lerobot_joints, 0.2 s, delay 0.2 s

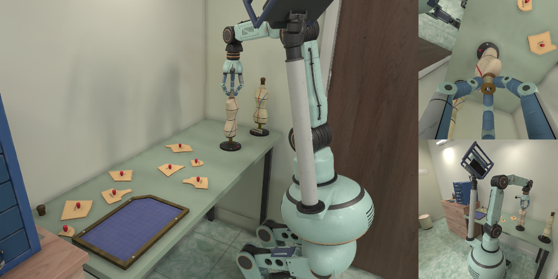R joints 21 -6 95 5 78 -20, 381 -122 276, 1 0 -100, 100 -2 1, 19, tips 0 -18 147, 15 9 147, -15 9 147. Torso joints 89. Base. Camera -317 1100 631, 52 -76 -39, -83 -56 0
{"j1.pos": 20.6, "j2.pos": -5.7, "j3.pos": 95.0, "j4.pos": 4.6, "j5.pos": 78.2, "j6.pos": -20.0, "grip.pos": 14, "thumb_x.pos": 0.0, "thumb_y.pos": -17.8, "thumb_z.pos": 146.5, "index_x.pos": 15.5, "index_y.pos": 8.8, "index_z.pos": 146.6, "middle_x.pos": -15.1, "middle_y.pos": 8.9, "middle_z.pos": 146.8, "t1.pos": 88.9, "forward.pos": 0.0, "left.pos": 0.0, "turn_left.pos": 0.0}

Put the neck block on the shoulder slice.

{"j1.pos": 20.6, "j2.pos": -5.3, "j3.pos": 95.5, "j4.pos": 4.7, "j5.pos": 78.0, "j6.pos": -20.1, "grip.pos": 3, "thumb_x.pos": 0.0, "thumb_y.pos": -9.5, "thumb_z.pos": 143.0, "index_x.pos": 4.2, "index_y.pos": 2.5, "index_z.pos": 141.1, "middle_x.pos": -4.0, "middle_y.pos": 2.4, "middle_z.pos": 141.3, "t1.pos": 88.9, "forward.pos": 0.1, "left.pos": 0.0, "turn_left.pos": 0.0}
